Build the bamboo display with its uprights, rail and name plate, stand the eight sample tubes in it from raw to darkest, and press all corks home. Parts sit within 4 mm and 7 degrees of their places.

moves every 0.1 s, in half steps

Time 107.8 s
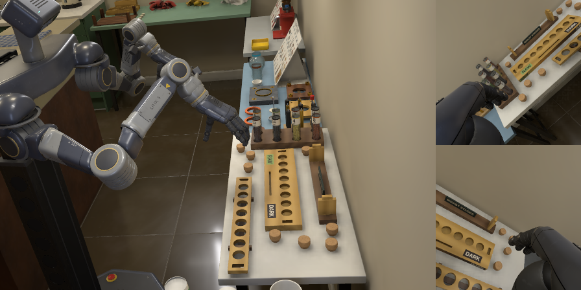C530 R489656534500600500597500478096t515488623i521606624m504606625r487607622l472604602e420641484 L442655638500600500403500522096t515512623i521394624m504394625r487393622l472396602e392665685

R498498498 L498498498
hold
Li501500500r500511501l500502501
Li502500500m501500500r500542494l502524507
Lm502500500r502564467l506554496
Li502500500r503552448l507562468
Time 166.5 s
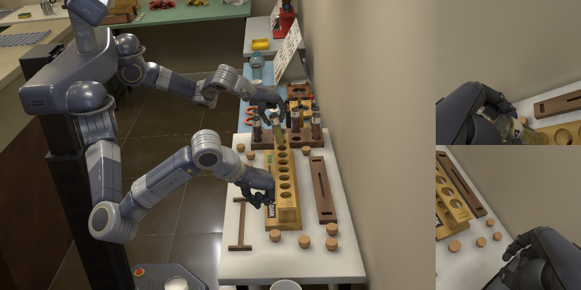C530 R506675477500600500594500534000t517547621i521573625m505533583r490540566l479539559e419666462 L529678595519598505405520474025t514474624i524435626m506434625r490457556l478458551e469671649

L498506502500500498500
hold
hold
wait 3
L500498504
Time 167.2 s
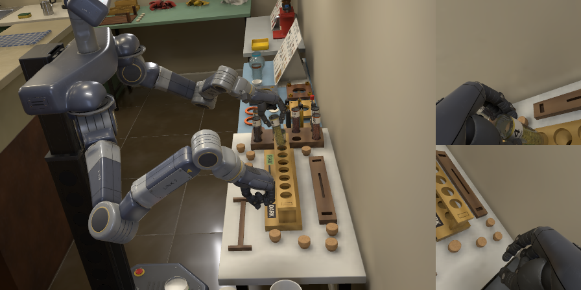C530 R506675477500600500594500534000t517547621i521573625m505533583r490540566l479539559e419666462 L529678595520598505406521474025t514474624i524435626m506434625r490457556l478458551e468672649

hold
hold
hold
L496504502498500498500
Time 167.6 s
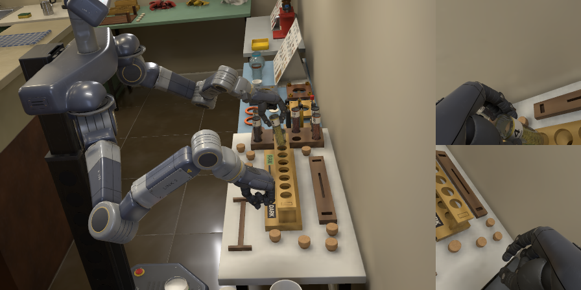C530 R506675476500600500594500534000t517547621i521573625m505533583r490540566l479539559e419666462 L529678595520598505406521474025t514474624i524435626m506434625r490457556l478458551e468672649

L496510500496500496500
L498510500
L498508502
L496504502
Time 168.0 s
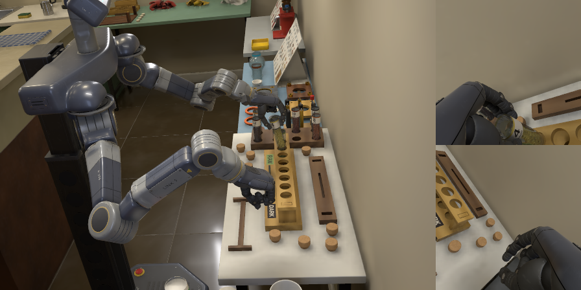C530 R506675477500600500594500534000t517547621i521573625m505533583r490540566l479539559e419666462 L529681595522598504406522474025t514474624i524435626m506434625r490457556l478458551e467674650

L494502502
L496504502498500504500
L504508504496500508500e504494502
L516518506494500516500
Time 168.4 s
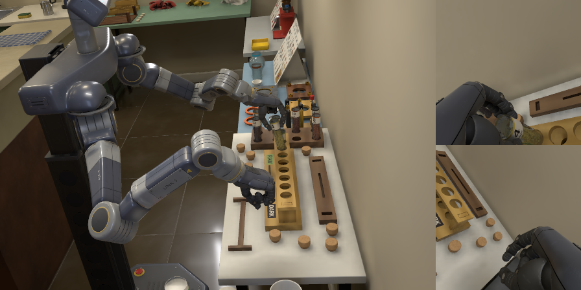C530 R506675476500600500594500534000t517547621i521573625m505533583r490540566l479539559e419666462 L530683595517598502405517473025t514474624i524435626m506434625r490457556l478458551e467674650

L526530510494500524500
L524544508494500524500
L516552506496500518500
L506546504
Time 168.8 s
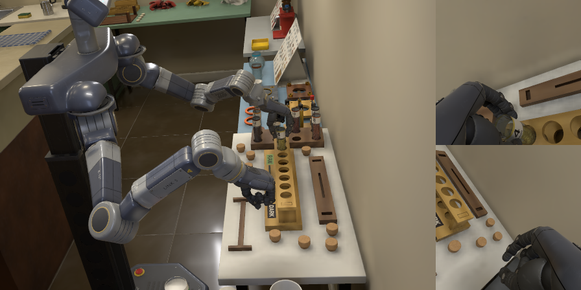C530 R506675476500600500594500534000t517547621i521573625m505533583r490540566l479539559e419666462 L534693596501600498404501473025t514474624i524435626m506434625r490457556l478458551e467674649

L500532504
L498520502
L498512502
L498508502
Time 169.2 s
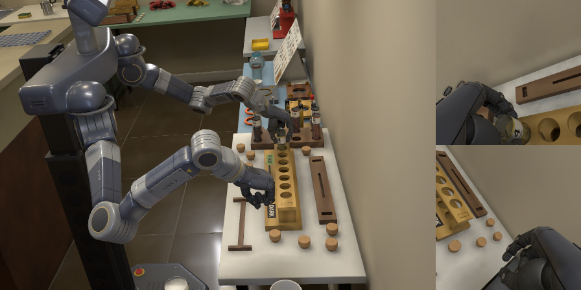C530 R506675477500600500594500534000t517547621i521573625m505533583r490540566l479539559e419666462 L534697596502600498404501473025t514474624i524435626m506434625r490457556l478458551e465677649

L498510502
L498514502
L498516504
L498510504e498500506
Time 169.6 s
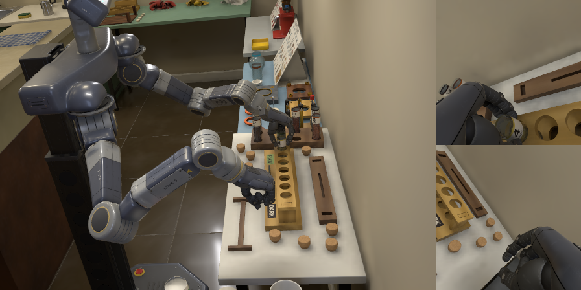C530 R506675476500600500594500534000t517547621i521573625m505533583r490540566l479539559e419666462 L534700596502600498404501473025t514474624i524435626m506434625r490457556l478458551e463678649

L498502502
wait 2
Lt500494499i500504499m500502499
L498498502t501500500i500501500m500501500
Lt500502500i500498500m500498500
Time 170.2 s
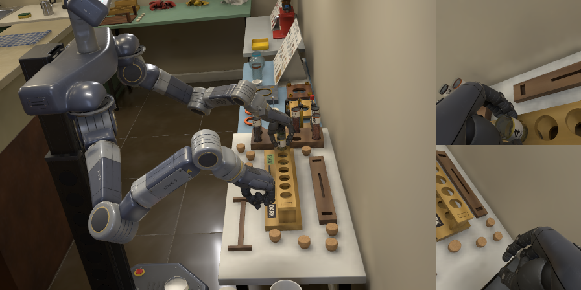C530 R506675476500600500594500534000t517547621i521573625m505533583r490540566l479539559e419666462 L534700596502600498404501473026t514476624i524435626m506434625r490457556l478458551e464678650

Lt500503500i499497500m500497500
L498498502t500503500i500496500m500496500
L498492502t500507500i500490500m500492500r500501502l500501501
L498466502t501507500i500489500m500491500r501503503l501503503
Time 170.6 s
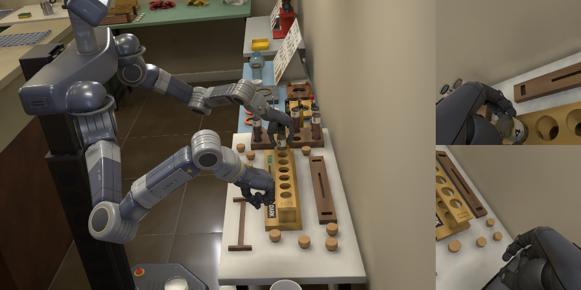C530 R506675477500600500594500534000t517547621i521573625m505533583r490540566l479539559e419666462 L534699596502600498404501473038t514481624i524427626m506427625r490458557l478459551e464678650

L498440502498502500500r500502506l501502505
L498430504500506500500r500501504
L496432510500510500500r500500503l500500502
L489454536500514502500r500500502l500499503e501484530
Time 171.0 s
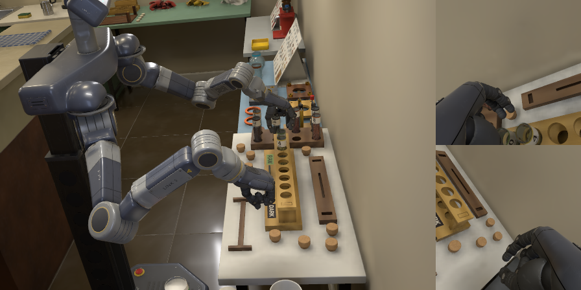C530 R506675476500600500594500534000t517547621i521573625m505533583r490540566l479539559e419666462 L534685598502600498402501479048t515484624i524421626m506422625r490460562l478461556e468672650

L481482564502516502500r500500502e477504554
L472500588502520500500r500500502e455522565
L468508601500522500500r500500502l500500501e437530571
L468510607500522502500r500500502
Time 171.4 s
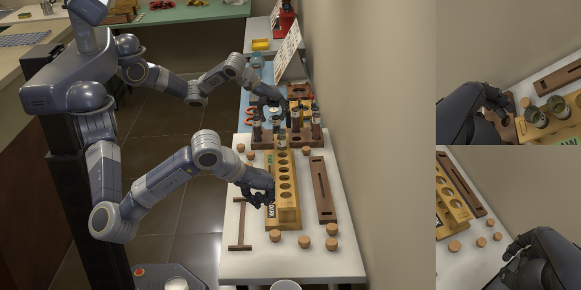C530 R506674477500600500594500534000t517547621i521573625m505533583r490540566l479539559e419666462 L528685617501600499400501494048t515485624i524421626m506422625r490460564l478460558e459676664

L468510605502522502500r500500502l500501501
L468510605502520500500
L468508605500516500500e431518543
L468508603500510502500l501500501e437512535
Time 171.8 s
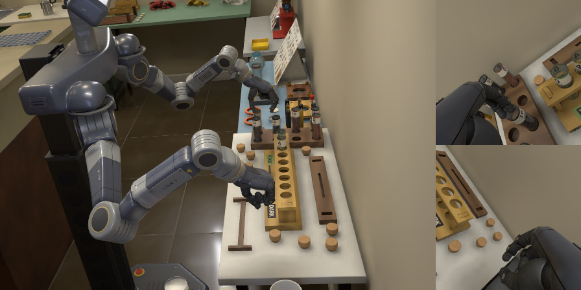C530 R506675477500600500594500534000t517547621i521573625m505533583r490540566l479539559e419666462 L521687641500600499400500507048t515485624i524421626m506422625r490460566l478461559e442682675

L470508597e444512525
L477506578e458510515
L483504554e472506509
L492502526e488502506
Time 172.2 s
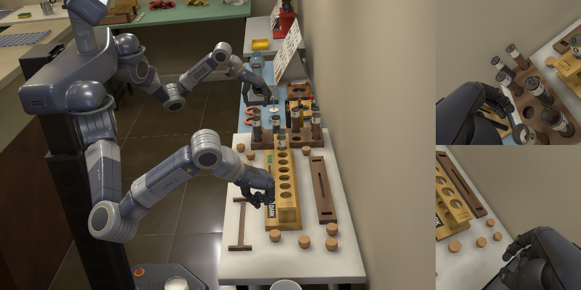C530 R506674477500600500594500534000t517547621i521573625m505533583r490540566l479539559e419666462 L517688656500600500400500508048t515485624i524421626m506422625r490460566l479461560e432684678

L496500508
hold
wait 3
L498500498
hold
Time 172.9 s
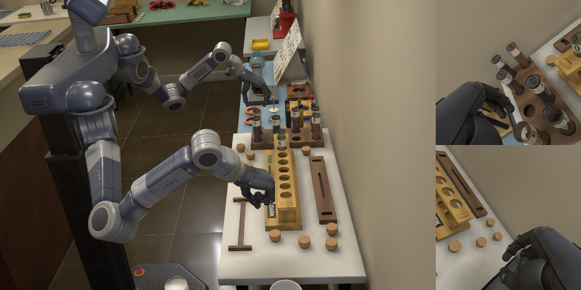C530 R506674477500600500594500534000t517547621i521573625m505533583r490540566l479539559e419666462 L516689656500600500400500508048t515485624i524421626m506422625r490460566l479461560e432684679

hold
hold
L498518500t500495500i500506499m501505500
L498536500500500498500
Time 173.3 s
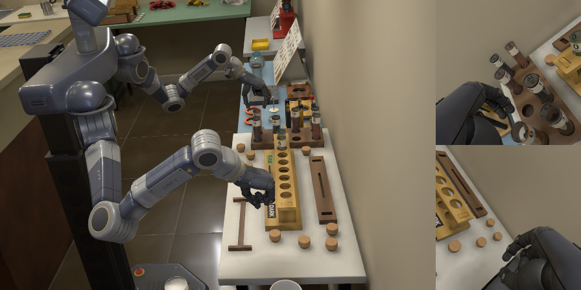C530 R506675477500600500594500534000t517547621i521573625m505533583r490540566l479539559e419666462 L516692656500600500400500508043t515483624i524424625m506425625r490460566l479461560e431685678

L498544500t500495500i500506500m500505500
L498544500t500496500i500504500m500505500
L498536502t500496500i500504500m500505500
L498526502t500496500i500505500m500505500
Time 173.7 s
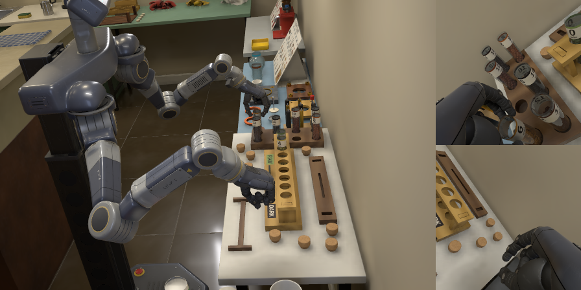C530 R506675477500600500594500534000t517547621i521573625m505533583r490540566l479539559e419666462 L517700656500600500400500508033t515478624i524429625m506430625r490460566l479461560e427690674

L498512500t500496500i500505500m500505500
Lt500496500i500505500m500505500
L498500500t499500500i500505500m499500500
Lt500498500i500501500m500501500
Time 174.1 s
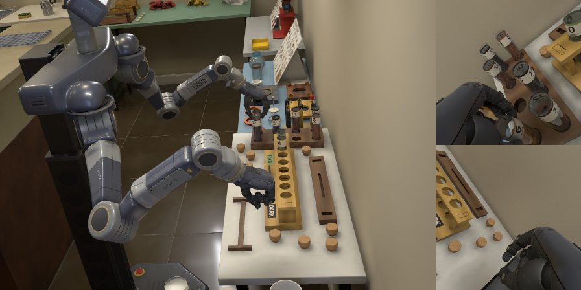C530 R506675477500600500594500534000t517547621i521573625m505533583r490540566l479539559e419666462 L517701656500600500400500508027t515476625i524434626m506434626r490460566l479461560e426691673

Lt500493499i500502500m500503499r500500499l500500499
L498494500t501488497i499503498m500505498r500500497l500500497
L498470502t501491498i499503499
L498440502500498498500t501490498i499505499m500506498r500500497l501500497e526470526
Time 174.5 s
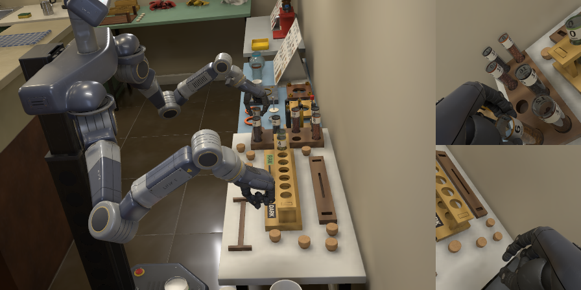C530 R506675477500600500594500534000t517547621i521573625m505533583r490540566l479539559e419666462 L517697656500600500400500508026t515475624i524434625m506434625r490460563l479461557e427690674

L498416500500498496500t501491498r500500497l501499498e535458535
L496402498500500496500l501499498e541452535
L498394494500500494500r500500497l500500498e549446531
L500396482500500494500r500500497l500500498e554444525
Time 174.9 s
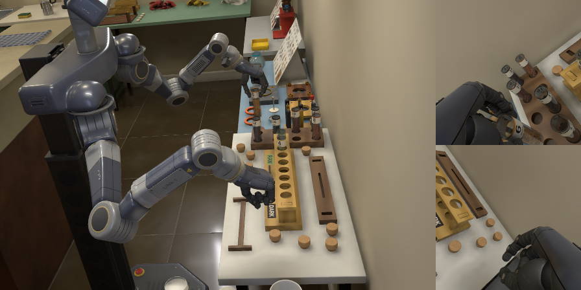C530 R506675477500600500594500534000t517547621i521573625m505533583r490540566l479539559e419666462 L517675655505600500400505507025t515475624i524435626m507434625r490460560l479460555e436679681

L505414454500500494500e560448509
L509436426498498494500r500499498l500499498e562458493
L512462408498498496500
L514480398500500496500
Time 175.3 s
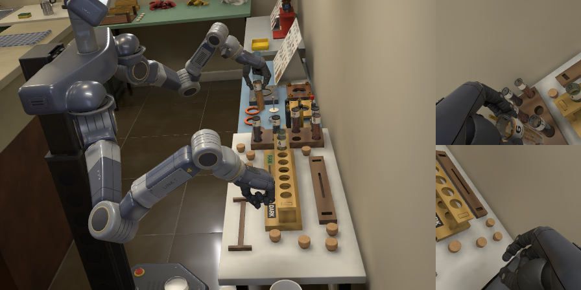C530 R506675477500600500594500534000t517547621i521573625m505533583r490540566l479539559e419666462 L519663637508600500401508506025t515475624i524435626m507434625r490459558l479459552e449670680

L514486394500500494500r499499499l500499499
L514488396500498492500
L514488398500498492500e555476451
L514488396498500494500r500499499e555472447
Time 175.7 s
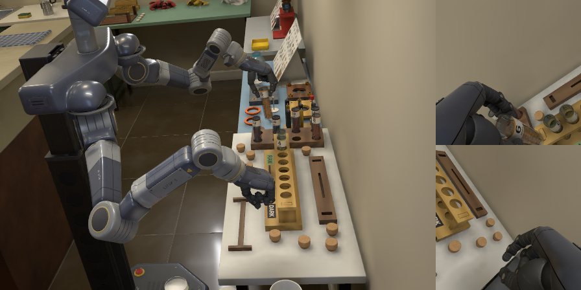C530 R506674477500600500594500534000t517547621i521573625m505533583r490540566l479539559e419666462 L523661614513599500401513506025t515475624i524435626m507434625r490458557l478458552e462665670

L514488396498500494500e553474441
L514492398498500494500e547476435
L514506402500500494500e535486437
L512528412500498494500e521502442
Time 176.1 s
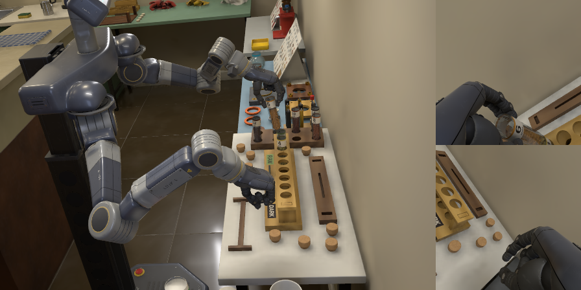C530 R506675476500600500594500534000t517547621i521573625m505533583r490540566l479539559e419666462 L527661591517599500402517505025t515475624i524435626m507434625r490458557l478458552e472660656

L507558440498498494500e499528468
L503580470498500494500e480546494
L498572492498500494500t501489498r500499499
L496550502t501488497i499506498m499506498l500500499
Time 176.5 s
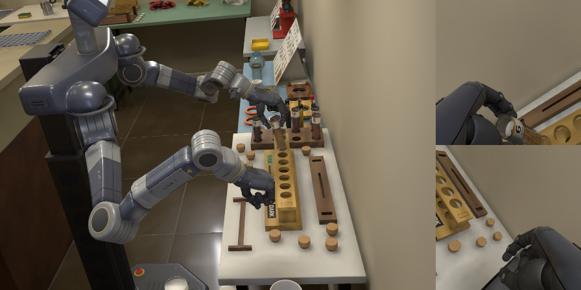C530 R506675477500600500594500534000t517547621i521573625m505533583r490540566l479539559e419666462 L528677585521598499402521504025t515475624i524435626m507434625r490457556l478458552e470668652

L496526504t501489498
L498508502t501491498i500505498m500505498
Li500504499m500505499
hold
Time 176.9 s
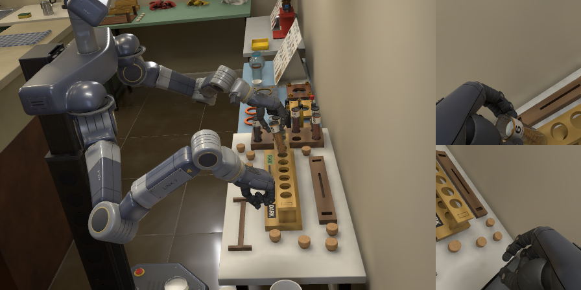C530 R506675476500600500594500534000t517547621i521573625m505533583r490540566l479539559e419666462 L528679585521598499402521504025t516475624i524435625m506434626r490457556l478458551e468670653

hold
hold
L498498504
L498498506
hold
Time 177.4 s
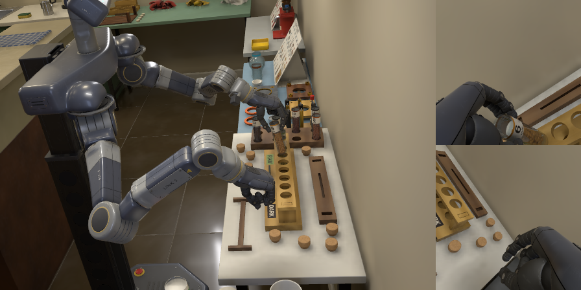C530 R506675476500600500594500534000t517547621i521573625m505533583r490540566l479539559e419666462 L528679585521598499402521504025t516475624i524435625m506434626r490457556l478458551e468670653

hold
hold
L498504502502500496500
L498508502
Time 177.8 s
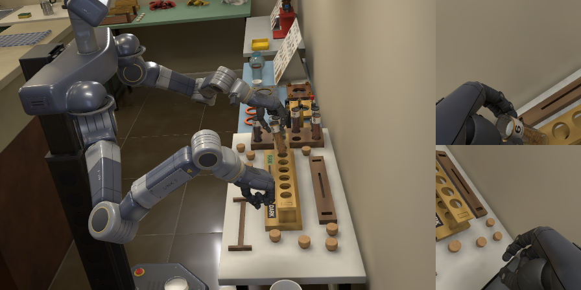C530 R506675476500600500594500534000t517547621i521573625m505533583r490540566l479539559e419666462 L528679585522597500403522504025t516475624i524435625m506434626r490457556l478458551e468670653

L498508502
L498506502500500498500
L494504502
L492502502500500500500
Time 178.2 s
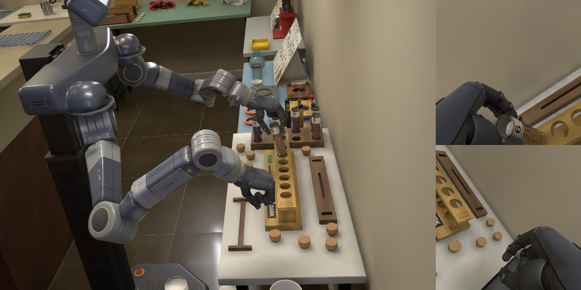C530 R506675477500600500594500534000t517547621i521573625m505533583r490540566l479539559e419666462 L528681585523597500403523504025t516475624i524435625m506434626r490457556l478458551e467672654

L498504502500500504500
L506508502500500508500
L518518500502500516500
L526528500502500524500
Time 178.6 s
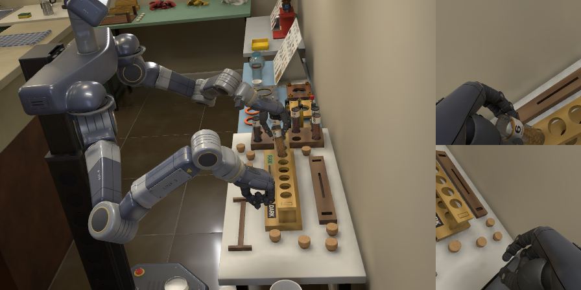C530 R506675477500600500594500534000t517547621i521573625m505533583r490540566l479539559e419666462 L530684585514599501401514505025t516475624i524435625m506434626r490457556l478458551e468671652

L524542500500500524500
L518552500500500518500t501490498i499505499m500506498e502500492
L508546502t501488497
L500532502500500502500t501487497i499506498m500507497
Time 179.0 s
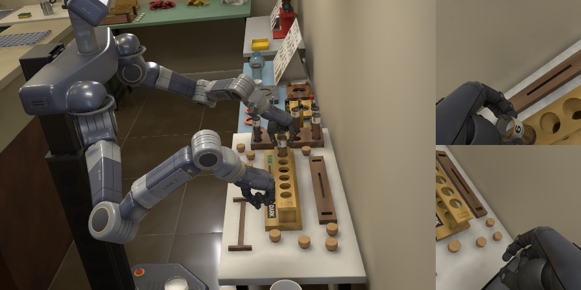C530 R506675476500600500594500534000t517547621i521573625m505533583r490540566l479539559e419666462 L534695585502600501400502505025t516475624i524435626m506434626r490457556l478458551e469671650

L498520504t501489498m500506498
L498512504t500491499i499505499m500505498
L498508502t500491498i499504499
L498510502
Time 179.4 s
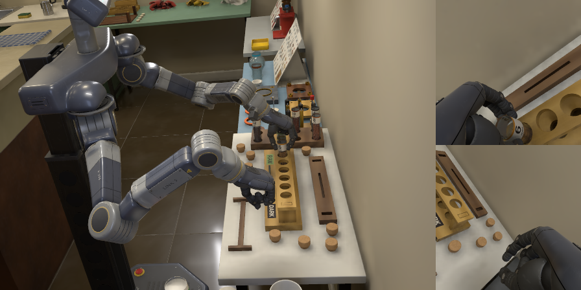C530 R506675476500600500594500534000t517547621i521573625m505533583r490540566l479539559e419666462 L533698585502600501400502505025t515475625i524435625m506435626r490457556l478458551e468673650

L498514502t501490498
L498516502
L498510502
hold
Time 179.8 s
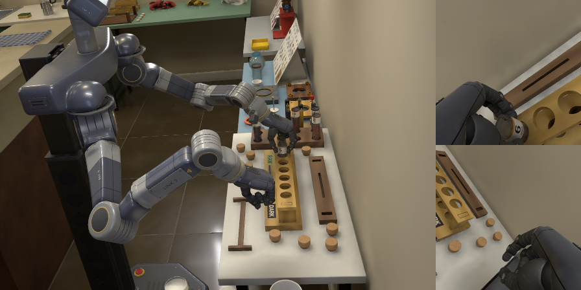C530 R506675476500600500594500534000t517547621i521573625m505533583r490540566l479539559e419666462 L533700585502600501400502505025t516475625i524435625m506435626r490457556l478458551e467674650

hold
Lt500495499i500502499m500503499
L498498502t500501500i500501500m500501500
Lt500502500i500499500m500498500
Lt500503500i500497500m500497500
L498498502t500503500i500495500m500496500
L498492502t500507500i500491500m500491500r500501502l500501501
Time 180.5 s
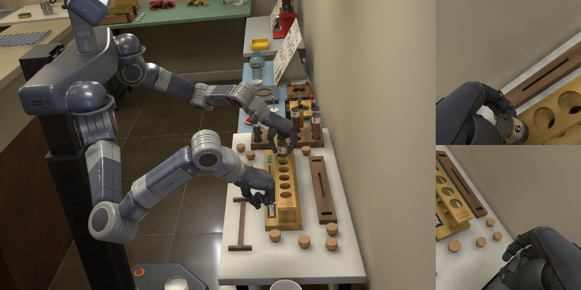C530 R506675476500600500594500534000t517547621i521573625m505533583r490540566l479539559e419666462 L533700585502600501400502504033t515479625i524431625m506431626r490457556l478458551e467674650

L498466502t500507500i500490500m500490500r500503504l501503503
L500440504r500501505l501502505
L502422508500494500500r500501503e528458497
L510414516500488500500r500499504l500500502e532450495
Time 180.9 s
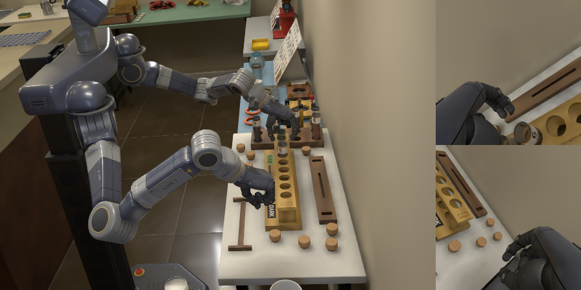C530 R506675476500600500594500534000t517547621i521573625m505533583r490540566l479539559e419666462 L534686586502600501400502501048t515485625i524422625m506422626r490459561l479461555e470669650

L527422539498484500500l500499503e526452500
L543442563498482502500r500499503
L555470579500480502500t500499500r500500502l500500503
L562494587500480500500
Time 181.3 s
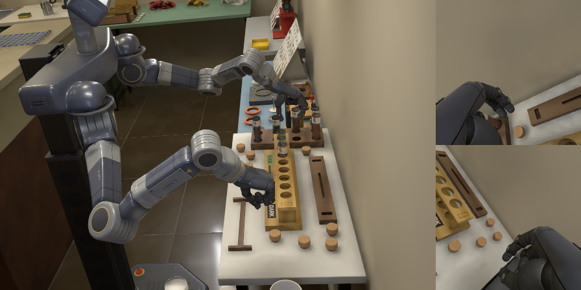C530 R506675477500600500594500534000t517547621i521573625m505533583r490540566l479539559e419666462 L545676600501600501401501487048t515485625i524422625m506422626r490458564l478460558e474660651

L564512589500482500500r500501501
L562520587500482500500r500501501l501500501
L560522587498484500500e500488516
L560522585498488500500r500501501e500486516
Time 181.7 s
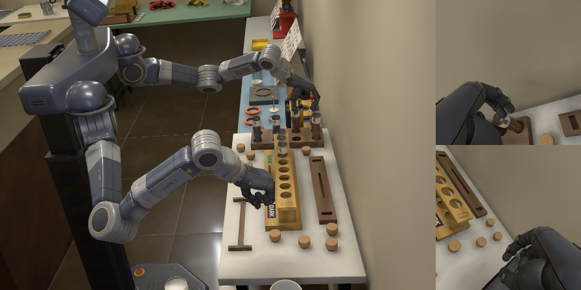C530 R506675477500600500594500534000t517547621i521573625m505533583r490540566l479539559e419666462 L557680616500600500403500476048t515485625i524422625m506422626r490459565l479461559e474658655

L560524583500494498500e502486510
L557524577
L541526559
L523526536
